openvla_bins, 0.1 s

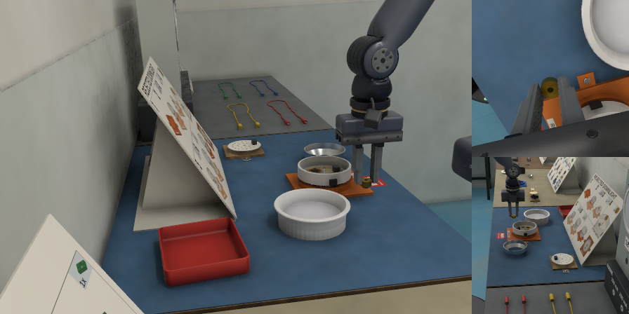R 247 37 872, 5 94 34, -99 8 -6, 20. Base. Camera 1225, -5 -94 -34

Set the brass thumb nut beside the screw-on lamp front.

129 136 130 129 132 129 0 128 128 128
